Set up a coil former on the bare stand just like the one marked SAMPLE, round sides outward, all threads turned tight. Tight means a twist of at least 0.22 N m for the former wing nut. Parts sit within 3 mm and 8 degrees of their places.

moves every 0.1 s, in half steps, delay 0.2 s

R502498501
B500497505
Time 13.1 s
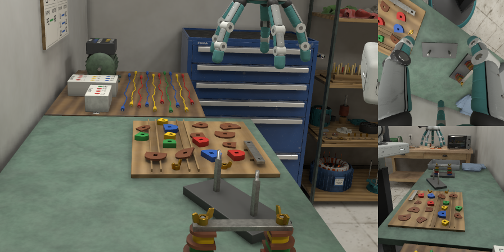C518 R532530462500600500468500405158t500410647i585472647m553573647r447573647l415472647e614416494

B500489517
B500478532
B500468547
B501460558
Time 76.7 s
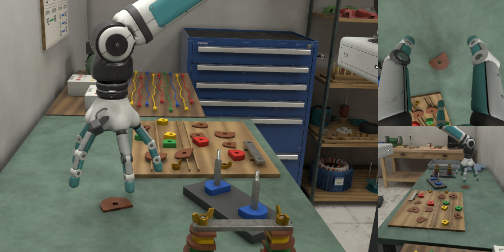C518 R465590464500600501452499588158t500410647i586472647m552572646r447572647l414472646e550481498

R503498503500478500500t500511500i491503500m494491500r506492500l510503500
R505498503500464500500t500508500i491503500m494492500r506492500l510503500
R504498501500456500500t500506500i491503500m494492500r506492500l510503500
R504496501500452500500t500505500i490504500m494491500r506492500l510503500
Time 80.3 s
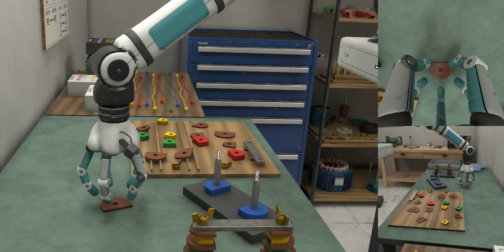C518 R466603464500600501411500546062t500461647i538488646m523531646r477531646l462488646e548488498

R500514502
R500508502
hold
hold
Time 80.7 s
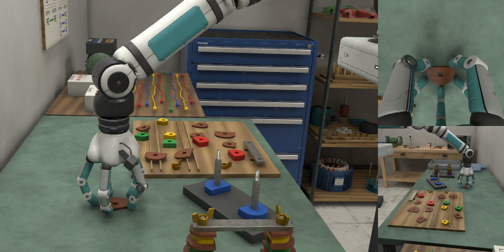C518 R466608464500600501411500546062t500461647i538488646m523531646r477531646l462488646e548493497

Rt500501500i499500500m500499500r500499500l501501500
Rt500505500i496501500m498497500r502497500l504502500
hold
Rt500505500m498497500r502497500l504501500
Rt500505500i496501500m498497500r502497500l504501500
Rt500505500m500501500r502497500l499500500
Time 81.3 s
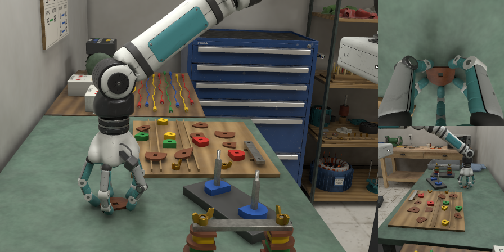C518 R466608464500600500411500546057t500464647i535488646m521529646r479529646l465489646e547493497

Rt500506499i496501500r502497500l499500500
Rt500501499i496502500r500501500
hold
Rt500503499i498501499m498497499r502497499l503501499
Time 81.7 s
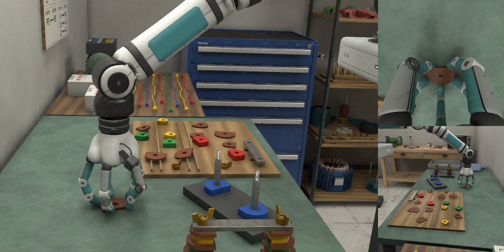C518 R466608464500600500411500546052t500467647i532489646m521529646r480527647l465489647e547493497

Rt500507498i494502497m495493498r506492497l508502497
hold
Rl507502498
Rt500503499i495503498
Rt500504499i494503498m497496499r504494498l506502499
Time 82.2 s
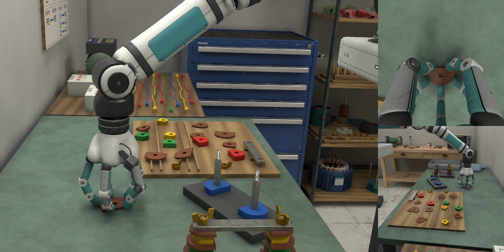C518 R466607464500600500411500546045t500471645i528489645m519526645r482525645l469490645e548493497

R503500503t500505498i493504497m497495498r505493497l507503498
R503498503t500506498i492504497m496494497r506492496l508503497
Ri491505496m495493496r506491495l510503496
R502494501t500507497i490505496m494492496r507490495l511503496
R502492501i489506495m494491495r508489494l512504495
R502490501t500508497m494491496r508489495
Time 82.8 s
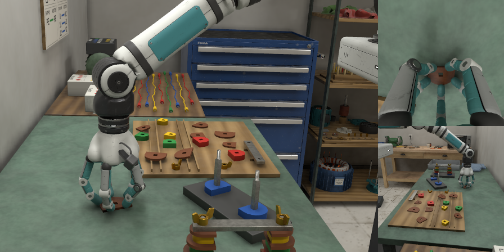C518 R466607464500600501411500546044t500472645i528489645m518526645r482525646l469490645e548493497

R502484501
R502478501
R502472501
R502468501
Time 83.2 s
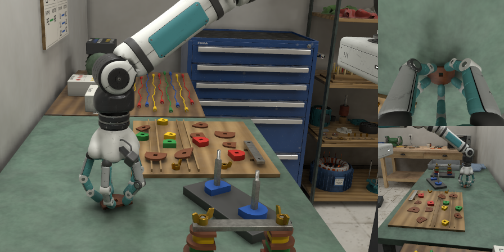C518 R466605464500600500411500546044t500473645i526489645m519526645r482525646l469491645e548491498

R500464502
R500464502
R503478503
hold
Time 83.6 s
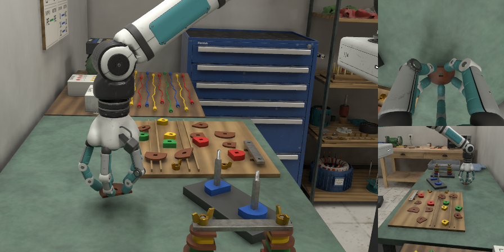C518 R466598464500600500411499546044t500473645i526489645m519526645r482525646l469491645e549486498

hold
hold
R502482501
R507462503
R515436505500498500500
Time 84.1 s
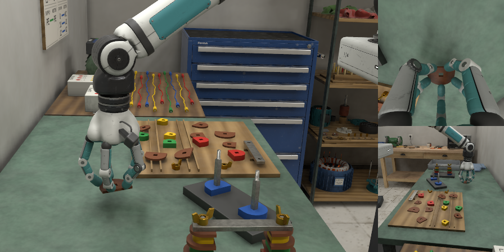C518 R466597464500600500411500546044t500473645i526489645m519526645r482525646l469491645e549485498

R526418506500496500500
R543410509500496500500
R560412513500496500500
R576422517500494500500
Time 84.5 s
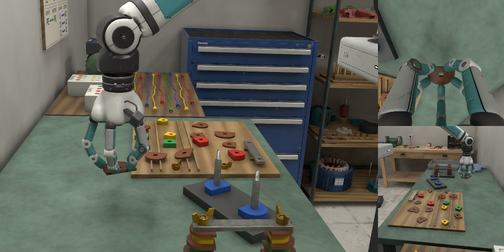C518 R469585465499600500411499545044t500473645i526489645m519526645r482526646l469491645e552473499

R588436519500494500500
R597454521500494500500
R604470523500494500500
R606484523500494498500
